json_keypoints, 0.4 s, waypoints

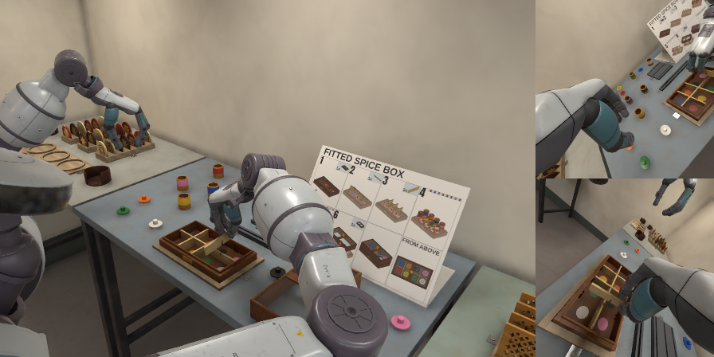R 653 286 888, 8 9 -99, -31 95 6, 0, tips 21 47 152, 34 67 154, 7 67 154. L 496 620 1066, 0 0 -100, -100 0 0, 36, tips 21 -30 153, 30 -86 155, 6 -86 154. Base. Camera 238 -608 1511, 47 77 -43, 86 -51 1
{"right": {"points": [642.8, 275.5, 1007.5, 655.8, 276.2, 887.8, 649.5, 295.2, 888.9], "thumb": [21.2, 47.3, 152.3], "index": [33.7, 66.8, 154.2], "middle": [7.5, 66.5, 154.2]}, "left": {"points": [495.7, 620.0, 1186.1, 467.8, 619.9, 1066.1, 523.4, 619.9, 1066.1], "thumb": [21.4, -29.9, 152.9], "index": [29.6, -85.7, 154.7], "middle": [6.0, -86.0, 154.3]}, "base": [0.0, 0.0, 0.000]}

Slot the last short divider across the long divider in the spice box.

{"right": {"points": [643.5, 278.4, 999.1, 655.4, 276.7, 879.2, 648.8, 295.5, 880.0], "thumb": [23.2, 72.3, 142.3], "index": [30.9, 54.2, 149.0], "middle": [7.1, 53.2, 147.3]}, "left": {"points": [495.7, 620.0, 1186.0, 467.5, 619.9, 1066.1, 523.8, 619.9, 1066.0], "thumb": [21.1, -29.6, 153.0], "index": [29.6, -86.0, 154.7], "middle": [6.0, -86.1, 154.2]}, "base": [0.2, 0.0, 0.000]}
